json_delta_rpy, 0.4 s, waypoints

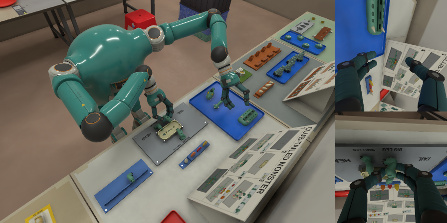R 414 37 53, 50 10 -86, -11 99 6, 19, tips 0 -18 146, 12 17 146, -12 18 147. L 614 289 132, 76 -12 -64, 65 10 75, 64, tips 0 41 145, 12 -40 146, -12 -40 146. Base. Camera 795 -324 777, -44 42 -79, 67 74 3

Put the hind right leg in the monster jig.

{"right": {"position": {"x": 0.5, "y": -1.0, "z": -9.8}, "rotation": {"roll": 1.3, "pitch": -0.5, "yaw": 0.7}, "grip": 0.03, "thumb": {"thumb_x": 0.0, "thumb_y": 4.9, "thumb_z": -2.0}, "index": {"index_x": 0.0, "index_y": -3.6, "index_z": -0.8}, "middle": {"middle_x": 0.0, "middle_y": -5.2, "middle_z": -1.8}}, "left": {"position": {"x": -0.1, "y": -0.1, "z": 0.3}, "rotation": {"roll": 0.1, "pitch": 0.5, "yaw": -0.2}, "thumb": {"thumb_x": 0.0, "thumb_y": 0.2, "thumb_z": 0.0}, "index": {"index_x": 0.0, "index_y": -0.1, "index_z": -0.1}, "middle": {"middle_x": 0.0, "middle_y": -0.1, "middle_z": -0.1}}, "base": {"forward": -0.6, "left": 0.4, "turn_left": 0.0}}
